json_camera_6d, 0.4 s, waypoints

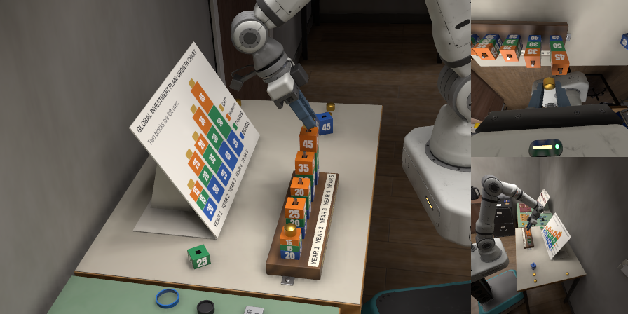R 153 -80 1315, 57 72 39, 13 -55 83, 23. Base. Camera 861, -8 -84 -54
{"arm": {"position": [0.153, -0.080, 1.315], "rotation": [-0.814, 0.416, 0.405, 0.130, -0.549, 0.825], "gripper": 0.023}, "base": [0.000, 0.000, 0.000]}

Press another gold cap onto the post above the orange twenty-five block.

{"arm": {"position": [0.121, 0.010, 1.230], "rotation": [-0.801, 0.379, 0.464, 0.218, -0.537, 0.815], "gripper": 0.000}, "base": [0.000, 0.000, 0.000]}
